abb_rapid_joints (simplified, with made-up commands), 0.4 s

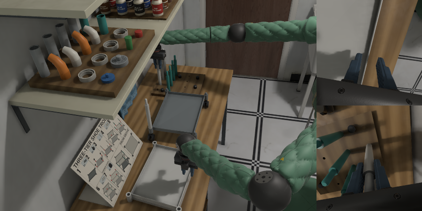R joints 73 22 -64 39 65 -89 105, 1071 -339 170, 0 -1 -100, 100 -3 0, 20. L joints 86 62 -112 107 -100 66 -46, 697 392 90, -1 0 -100, -100 7 1, 30. Torso joints 779. Base. Camera 446 1259 1298, 29 -70 -65, -95 -30 -10
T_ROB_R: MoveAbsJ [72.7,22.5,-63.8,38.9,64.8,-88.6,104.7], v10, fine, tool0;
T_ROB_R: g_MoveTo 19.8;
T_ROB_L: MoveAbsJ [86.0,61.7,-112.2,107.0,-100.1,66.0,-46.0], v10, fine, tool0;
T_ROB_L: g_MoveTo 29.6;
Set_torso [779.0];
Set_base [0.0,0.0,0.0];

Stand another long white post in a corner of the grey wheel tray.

T_ROB_R: MoveAbsJ [73.3,23.1,-63.4,40.3,64.7,-90.1,105.3], v50, fine, tool0;
T_ROB_R: g_MoveTo 0.0;
